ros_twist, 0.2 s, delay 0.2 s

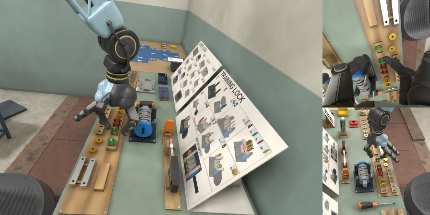R 634 -71 88, -3 1 -100, -88 48 3, 39, tips 0 -32 176, 30 125 157, 0 30 178, -30 125 157. Camera 637 -550 487, 24 80 -54, 97 -21 12

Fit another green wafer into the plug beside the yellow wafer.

twist: {linear: {x: -0.015, y: -0.011, z: -0.039}, angular: {x: 0.00, y: -0.01, z: 0.25}}
gripper: {position: 0.039}
thumb: {thumb_x: 0.000, thumb_y: 0.000, thumb_z: 0.000}
index: {index_x: 0.000, index_y: 0.000, index_z: 0.000}
middle: {middle_x: 0.000, middle_y: 0.000, middle_z: 0.000}
ring: {ring_x: 0.000, ring_y: 0.000, ring_z: 0.000}
